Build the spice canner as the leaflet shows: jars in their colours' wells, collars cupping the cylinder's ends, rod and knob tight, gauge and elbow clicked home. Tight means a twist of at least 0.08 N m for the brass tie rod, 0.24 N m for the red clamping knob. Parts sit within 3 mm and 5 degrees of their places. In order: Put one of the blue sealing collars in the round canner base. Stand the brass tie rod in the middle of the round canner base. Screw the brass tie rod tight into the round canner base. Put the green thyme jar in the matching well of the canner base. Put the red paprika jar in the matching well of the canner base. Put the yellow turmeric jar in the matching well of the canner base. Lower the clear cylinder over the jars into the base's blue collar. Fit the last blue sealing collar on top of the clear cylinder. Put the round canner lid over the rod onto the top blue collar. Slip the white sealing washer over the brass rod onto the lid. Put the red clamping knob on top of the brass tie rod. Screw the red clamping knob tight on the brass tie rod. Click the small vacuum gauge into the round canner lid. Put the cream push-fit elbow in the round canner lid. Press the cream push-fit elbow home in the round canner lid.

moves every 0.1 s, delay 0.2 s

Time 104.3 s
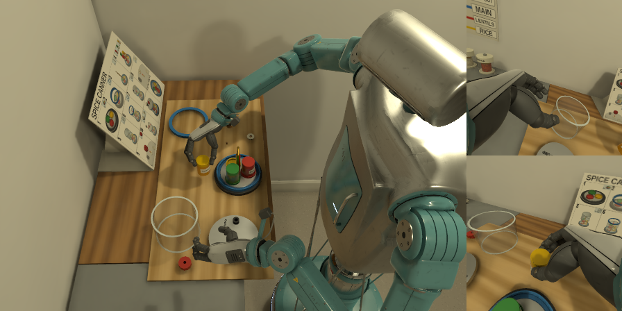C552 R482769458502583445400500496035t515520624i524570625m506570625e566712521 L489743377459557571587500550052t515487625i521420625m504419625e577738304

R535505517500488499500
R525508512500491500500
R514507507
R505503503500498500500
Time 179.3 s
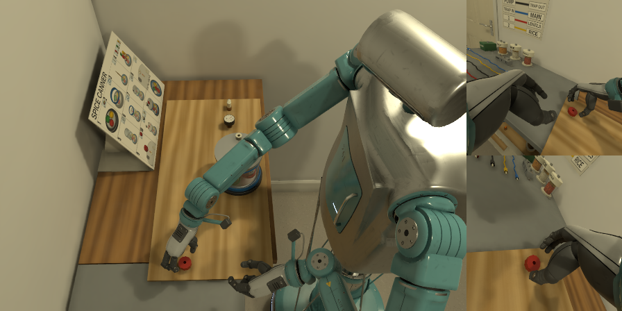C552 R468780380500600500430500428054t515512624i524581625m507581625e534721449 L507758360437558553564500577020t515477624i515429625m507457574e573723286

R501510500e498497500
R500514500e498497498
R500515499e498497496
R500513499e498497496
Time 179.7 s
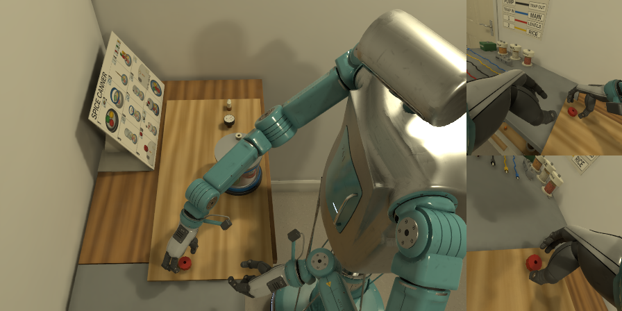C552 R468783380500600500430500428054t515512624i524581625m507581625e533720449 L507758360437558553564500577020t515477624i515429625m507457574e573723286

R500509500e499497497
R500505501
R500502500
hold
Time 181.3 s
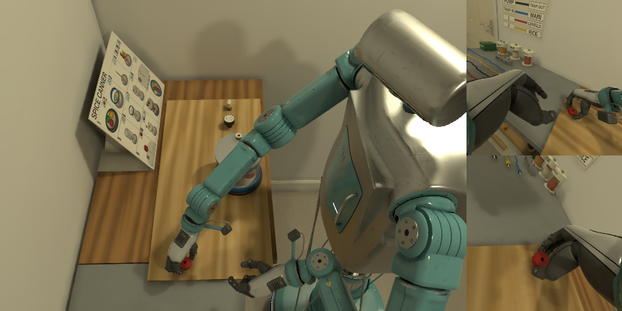C552 R468788380500600500430500428031t515522625i524568625m507569626e533719447 L507758360437558553564500577020t515477624i515429625m507457574e573723286

Rt501510498i499498499m500496498
Rt501514497i499497499m500494498
Rt501510498m500496499
Rt500510498i500495499m500495499
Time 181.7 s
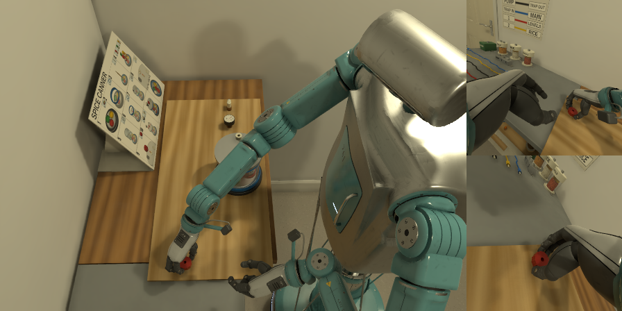C552 R468788380500600500430500428030t515523624i524567625m507568625e533719447 L507758360437558553564500577020t515477624i515429625m507457574e573723286

hold
Rm499494498
Rt501510498
Rt501511498
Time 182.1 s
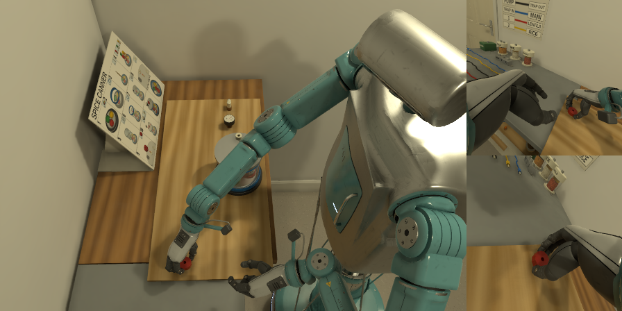C552 R468788380500600500430500428029t515524624i524567625m507568625e533719447 L507758360437558553564500577020t515477624i515429625m507457574e573723286

R500497500m500494498
R500490501i499495498e494495509
R501482506500496500500e491493520
R503474516500489500500t501512497e490492532
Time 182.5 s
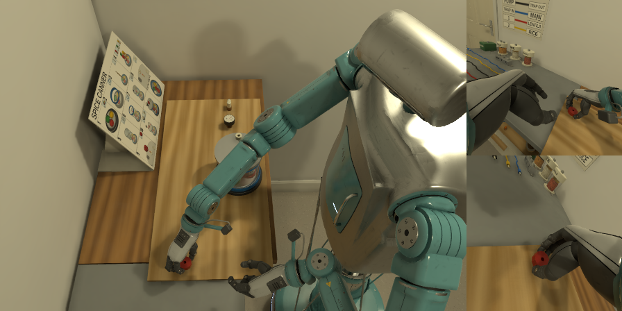C552 R469786380500600500430500428029t515524624i524567625m506568625e532719449 L507758360437557553564500577020t515477624i515429625m507457574e573723286

R505470524500484500500i499494499
R506467528500481500500t501514497m500493498
R507468529500480499500t501513497
R508468529500480499500
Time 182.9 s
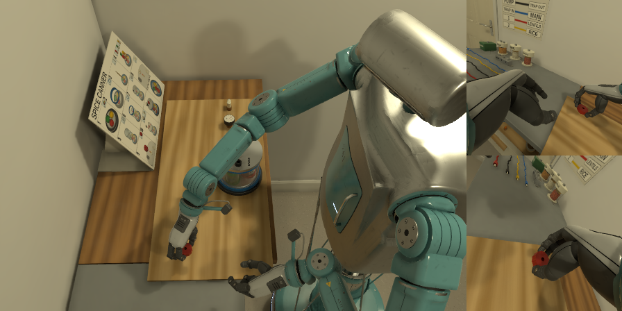C552 R471774389500600500446500416028t515524624i524567625m506568625e528715464 L507758360437557553564500577020t515477624i515429625m507457574e573723286

R510471530500480500500
R512473531500480500500
R514475532500479499500
R517478533500479499500
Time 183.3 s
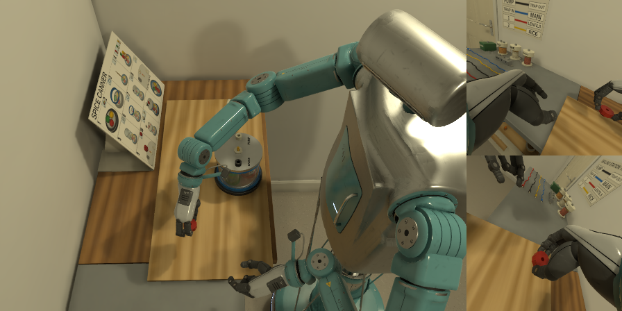C552 R475762401499600500472500404028t515524624i524567625m507568625e528711477 L507758360438557553564500577020t515477624i515429625m507457574e573723286

R518480534500480499500
R520482535500480499500
R520481535500480500500
R520482534500480500500
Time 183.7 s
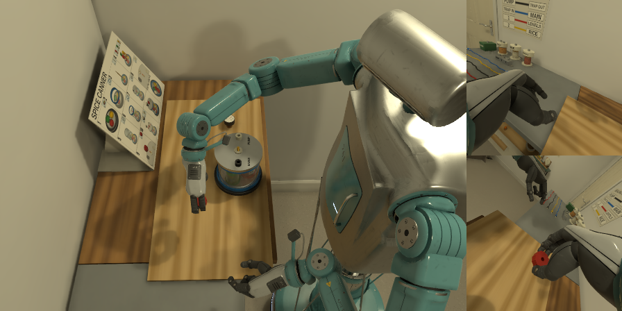C552 R483753415500600500501500400028t515524624i524567625m507568625e530707489 L507758360438557553564500577020t515477624i515429625m507457574e573723286

R520482534500480499500
R521483535500480499500e506488521
R520483535500480499500e507487521
R520484535500479499500
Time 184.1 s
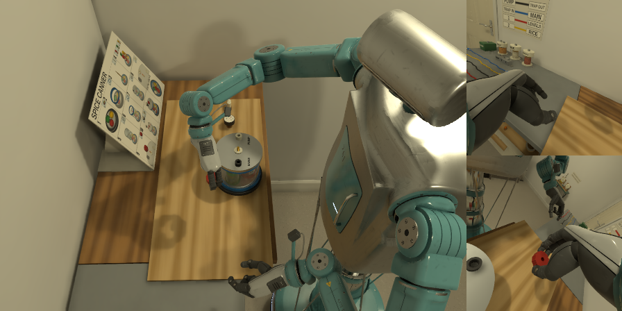C552 R492746429500600500529500404028t515524624i524567625m507568625e533703499 L507758360438557553564500577020t515477624i515429625m507457574e573723286

R520488535500479499500
R519494535500480500500
R518502536500480500500
R518510536500480499500
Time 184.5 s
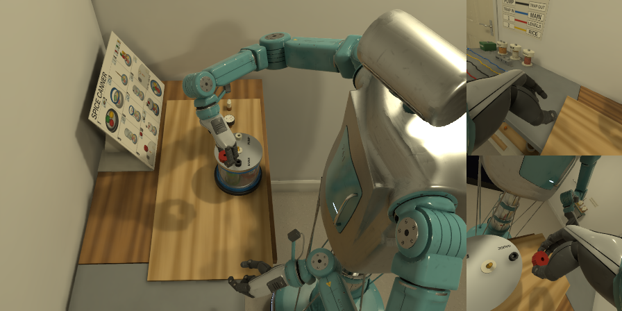C552 R500741444500600500556500417028t515524624i524567625m507568625e537700507 L507758360438557553564500577020t515477624i515429625m507457574e573723286

R516515532501482499500
R512518525501487500500
R507516516500492500500
R503509507500496500500
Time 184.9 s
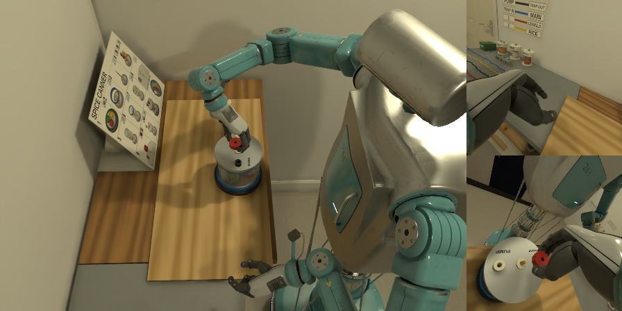C552 R507747457500600500575500434028t515524624i524567625m507568625e542700512 L507758360438558553564500577020t515477624i515429625m507457574e573723286

R501503502
hold
hold
hold
R500500501
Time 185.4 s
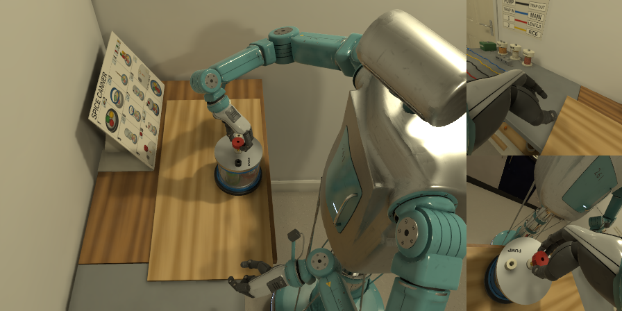C552 R508749459500600500577500436028t515524624i524567625m507568625e543701512 L507758360437558553564500577020t515477624i515429625m507457574e573723286

R500501501499500500500
R500503501
R500505501
R500506500
R500506500
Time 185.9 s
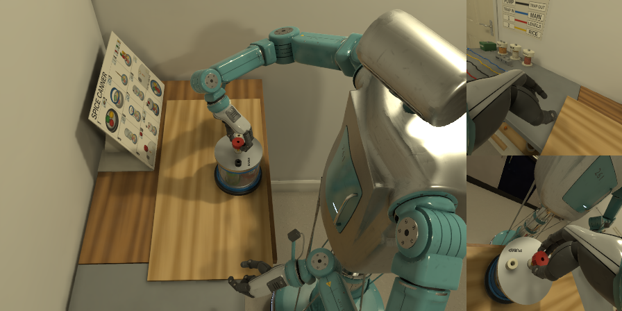C552 R508750460500600499577500436028t515524624i524567625m507568625e544701512 L507758360437558553564500577020t515477624i515429625m507457574e573723286

R500506500
R500506500
R500504500
hold
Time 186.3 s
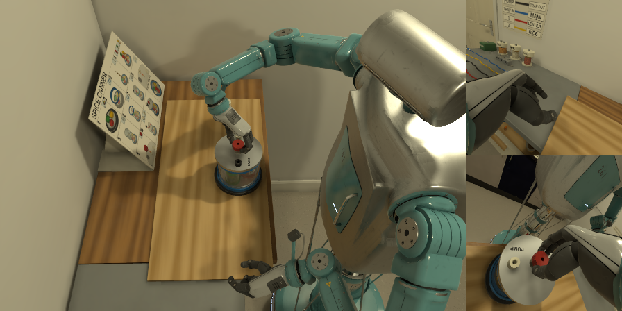C552 R508753459500600499577500436028t515524624i524567625m507568625e544702512 L507758360437558553564500577020t515477624i515429625m507457574e573723286

hold
R500501500500520500500
R499501500500540500500e526495524
R499501500500550500500
R499501500500551501500
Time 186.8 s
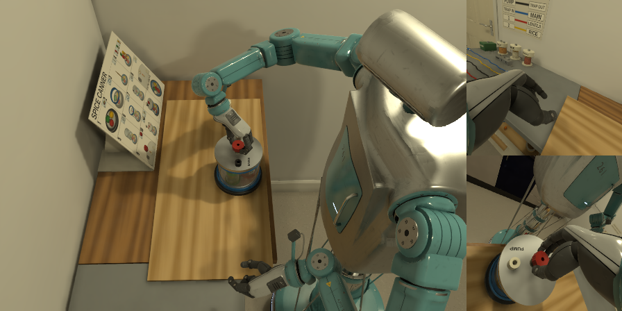C552 R508753459500600499564500423028t515524624i524567625m507568625e549702517 L507758360438557553564500577020t515477624i515429625m507457574e573723286

R499501500500551501500
R499501501500551500500
R499501501499549500500
R499501501499546501500
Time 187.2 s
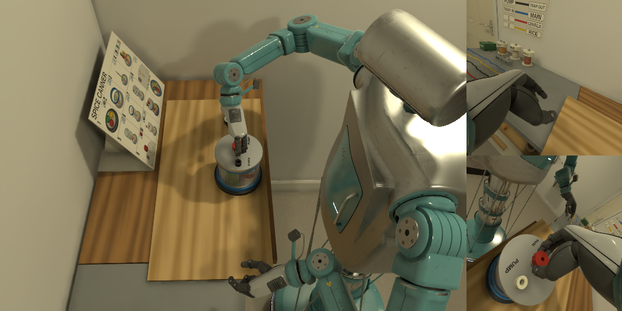C552 R508753459499600501497501400028t515524624i524567625m507568625e563697527 L507758360437557553564500577020t515477624i515429625m507457574e573722286

R499501501500545501500
R500501500500545500500e516512501
R500501501500547500500e514527495
R499501501500550500500
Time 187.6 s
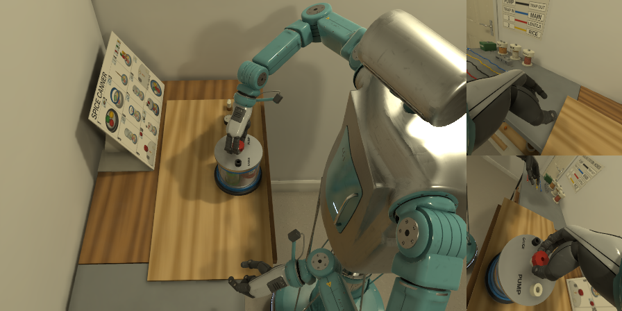C552 R508753459499600501436500423028t515524624i524567625m507568625e571696530 L507758360437557553564500577020t515477624i515429625m507457574e573723286

R499501501500551501500t502512498i498493498m500492497
R499501501500552501500
R499501502500552500500t501506499i499496499m500496499
R500501502500552500500t499501499i501500500m500501500
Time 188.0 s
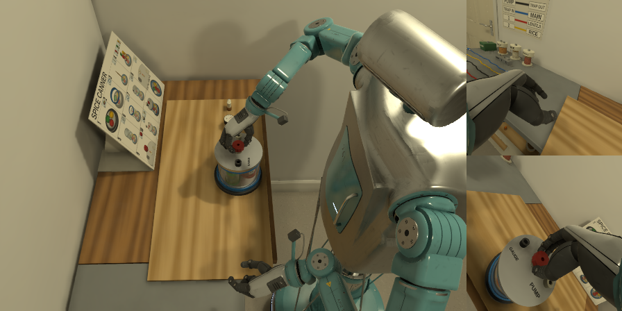C552 R507753459500600501401500483028t515524624i524566625m507568625e571711523 L507758360437557553564500577020t515477624i515429625m507457574e573723286

R501501501501542500500t499500499i501501500
R501501500501525500500t499499500i500502500m500502500
Rt500498500i500503500m500502500
R500500501501498500500t501498500i500503500m500503500
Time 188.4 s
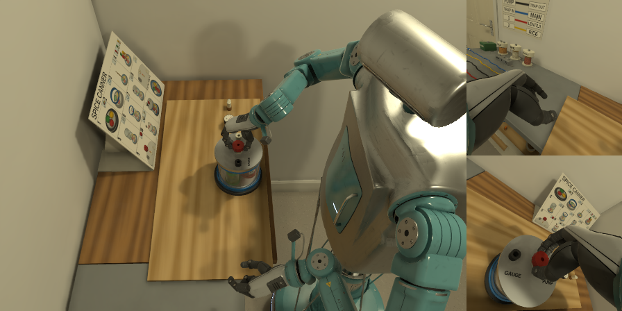C552 R507753459500600501411500545031t514522624i525568625m507569625e564726508 L507758360437558553564500577020t515477624i515429625m507457574e573723286

R500500501500483500500t501492500i500511500m500509500
R500500500500465500500t500494500i499510500
R500500500500454500500i499507500
R501500499500450500500t500499500
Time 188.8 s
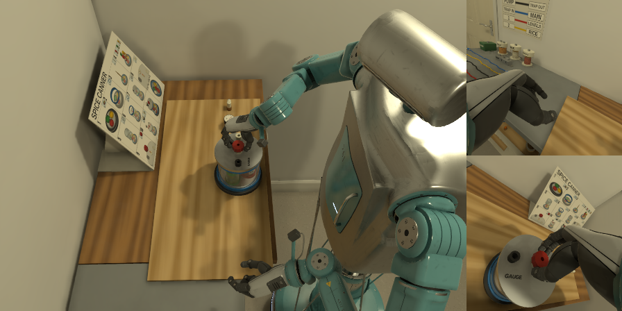C552 R507753460500600501406500534042t515517624i525575625m507575625e567721515 L507758360438557553564500577020t515477624i515429625m507457574e573723286

R501500499499449500500
R500499499499448500500
R499499500499450500500
R499499500498453500500e493475508
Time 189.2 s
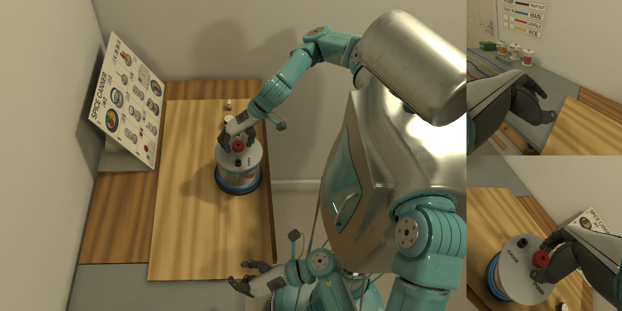C552 R508754459500600502407501463049t515515624i524579625m507579625e573703528 L507758360437557553564500577020t515477624i515429625m507457574e573723286

R499499500498455500500
R499498501499455500500
R500499500500454500500
R500500499500451500500
